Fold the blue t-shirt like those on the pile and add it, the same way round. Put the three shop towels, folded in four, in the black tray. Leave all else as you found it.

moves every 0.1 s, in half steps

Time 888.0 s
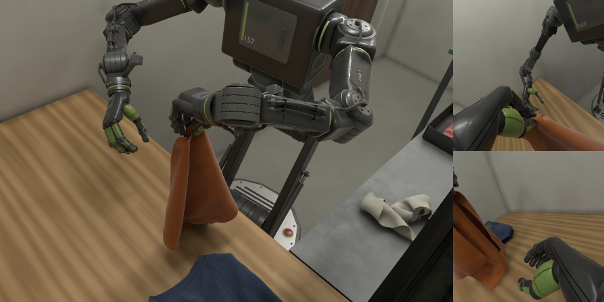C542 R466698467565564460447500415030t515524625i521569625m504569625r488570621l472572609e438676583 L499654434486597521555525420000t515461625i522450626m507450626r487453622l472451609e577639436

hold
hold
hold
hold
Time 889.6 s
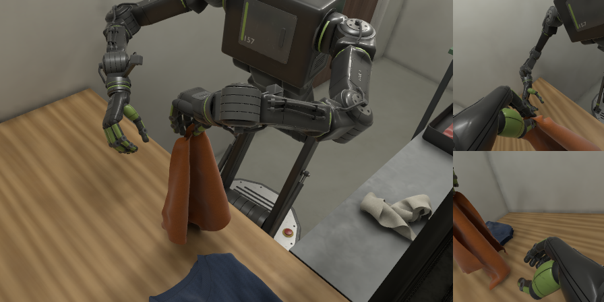C542 R466698467565564460447500415030t515524625i521569625m504569625r488570621l472572609e438676583 L499654434486597521555525420000t515461625i522450626m507450626r487453622l472451609e577639436

hold
hold
hold
hold
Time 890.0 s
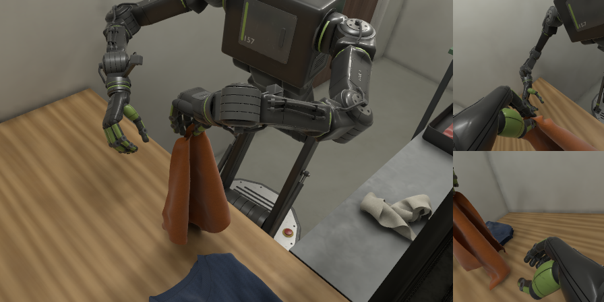C542 R466698467565564460447500415030t515524625i521569625m504569625r488570621l472572609e438676583 L499654434486597521555525420000t515461625i522450626m507450626r487453622l472451609e577639436

hold
hold
hold
hold
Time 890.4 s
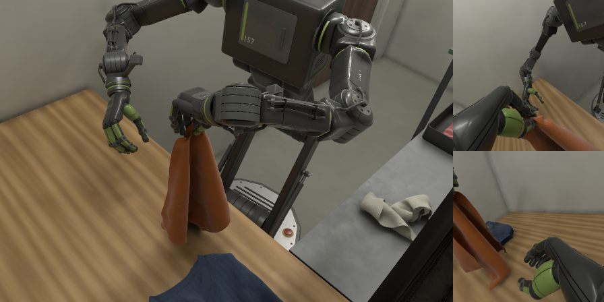C542 R466698467565564460447500415030t515524625i521569625m504569625r488570621l472572609e438676583 L499654434486597521555525420000t515461625i522450626m507450626r487453622l472451609e577639436

hold
hold
hold
hold
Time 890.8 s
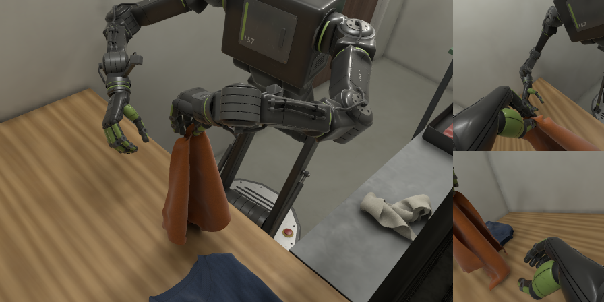C542 R466698467565564460447500415030t515524625i521569625m504569625r488570621l472572609e438676583 L499654434486597521555525420000t515461625i522450626m507450626r487453622l472451609e577639436

hold
hold
hold
hold
hold
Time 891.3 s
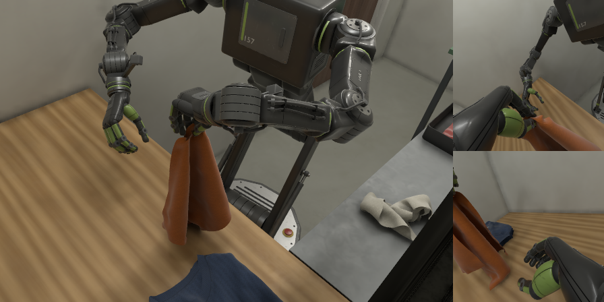C542 R466698467565564460447500415030t515524625i521569625m504569625r488570621l472572609e438676583 L499654434486597521555525420000t515461625i522450626m507450626r487453622l472451609e577639436

hold
hold
hold
hold
